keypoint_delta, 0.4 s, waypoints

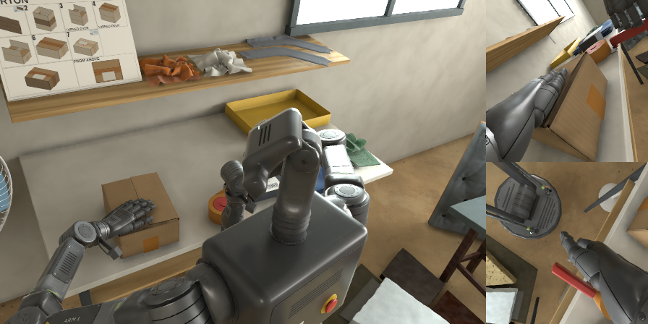R 115 921 877, 64 73 23, -66 68 -33, 0, tips 64 96 79, 23 80 105, 4 84 111, -14 78 106, -31 69 91. L -238 954 867, 22 90 37, -46 43 -78, 30, tips 55 -104 74, 27 -145 95, 4 -153 102, -18 -145 97, -40 -123 85. Base. Camera 1805, 6 60 80, 99 -10 0

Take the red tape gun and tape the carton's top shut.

R497544502508490503509492504i500500500m500501500r500500500l500500500 L500502500500499502496504495t499501501i500501501m500503504r500502502l500500500 B500500500
